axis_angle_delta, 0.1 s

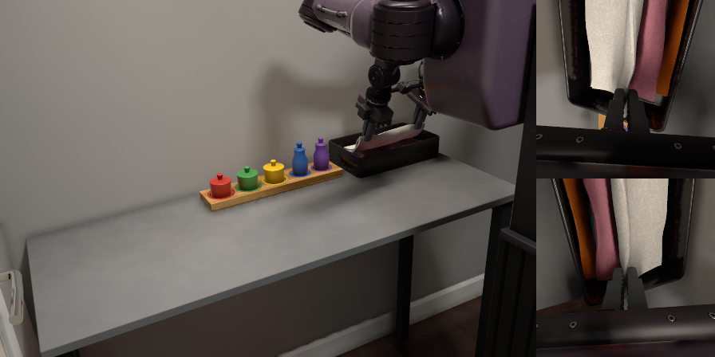R 542 -235 106, 36 0 -93, 93 -1 36, 4. L 545 -51 106, 36 0 -93, -93 0 -36, 4. Base. Camera -661 833 646, 83 -38 -41, -44 -89 -7

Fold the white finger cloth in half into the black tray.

right position: -0.8 0.0 -1.3; rotation: 0.09 1.00 0.01 0.6; gripper: 0.4
left position: -0.8 0.0 -1.3; rotation: 0.03 1.00 -0.02 0.7; gripper: 0.4
base: 0.0 0.0 0.0
